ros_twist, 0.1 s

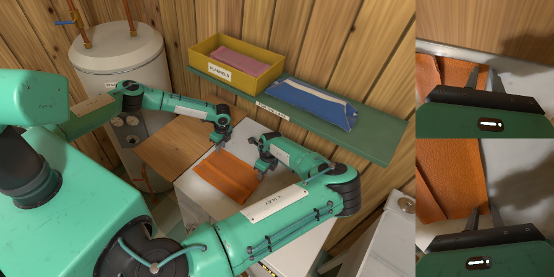R 640 -238 14, -5 0 -100, 99 -12 -5, 28. L 671 -4 15, -4 0 -100, 99 -12 -4, 29. Base. Camera 52 -377 899, 54 39 -75, 56 -83 -3

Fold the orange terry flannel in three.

right_twist: {linear: {x: -0.006, y: 0.001, z: 0.000}, angular: {x: 0.00, y: 0.00, z: 0.00}}
right_gripper: {position: 0.028}
left_twist: {linear: {x: -0.006, y: -0.003, z: -0.003}, angular: {x: 0.00, y: 0.00, z: 0.00}}
left_gripper: {position: 0.029}
cmd_vel: {linear: {x: 0.000, y: 0.000}, angular: {z: 0.00}}
